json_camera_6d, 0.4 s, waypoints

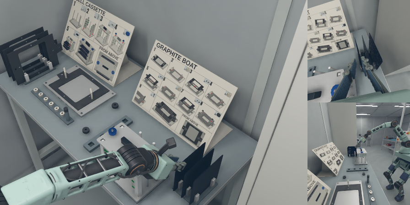R 76 196 1161, 49 16 86, 71 50 -50, 20. Base. Camera 1135, 1 -71 -70
{"arm": {"position": [0.076, 0.196, 1.161], "rotation": [0.507, -0.852, -0.130, 0.708, 0.498, -0.501], "gripper": 0.020}, "base": [0.000, 0.000, 0.000]}

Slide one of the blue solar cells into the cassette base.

{"arm": {"position": [0.089, 0.200, 1.184], "rotation": [0.501, -0.854, -0.141, 0.708, 0.498, -0.501], "gripper": 0.020}, "base": [0.000, 0.000, 0.000]}
